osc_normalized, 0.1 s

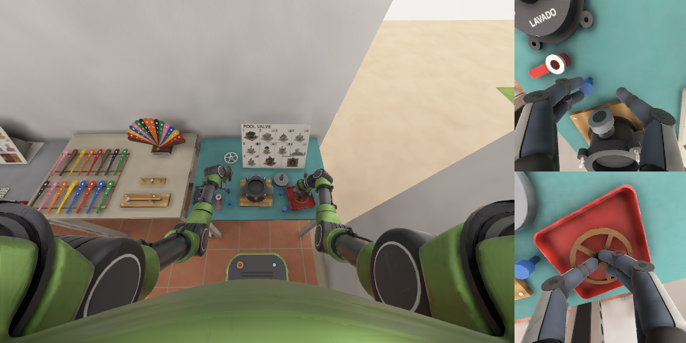R 507 -263 832, -1 -7 -100, -17 -98 7, 3, tips 0 -11 144, 12 6 145, -12 12 146. L 567 182 855, -5 3 -100, 91 -42 -5, 45, tips 0 32 145, 12 -31 146, -12 -31 147. Base. Head 0 60. Camera 101 -1 1819, 50 0 -87, 0 -100 0

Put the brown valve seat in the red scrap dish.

[0.000, 0.001, -0.034, 0.000, 0.000, 0.000, 1.00, 0.000, 0.000, 0.000, 0.000, 0.000, 0.000, 0.000, 0.000, 0.000, 0.000, 0.000, 0.000, 0.000, 0.000, 0.000, 0.28, 0.000, 0.000, 0.000, 0.000, 0.000, 0.000, 0.000, 0.000, 0.000, 0.000, 0.000, 0.000, 0.000, 0.000]
